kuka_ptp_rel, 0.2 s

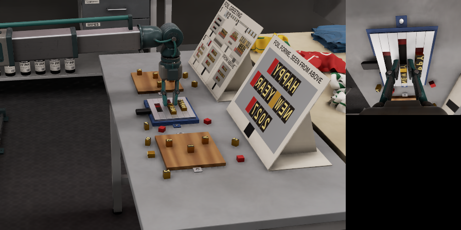R joints 0 91 170 180 0 -91 91, 860 6 41, 0 0 -100, 100 -1 0, 21. Torso joints 561. Base. Camera 482 -1742 808, 20 89 -42, 98 -21 2

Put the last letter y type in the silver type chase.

GRIP(27.2)
